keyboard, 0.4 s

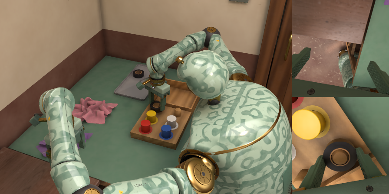R 27 893 1147, -1 100 0, -69 0 73, 58. L -249 731 687, 0 100 0, 47 0 88, 110. Base. Camera 955, -2 59 80, 100 3 0

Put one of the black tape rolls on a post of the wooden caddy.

R> f9 x10
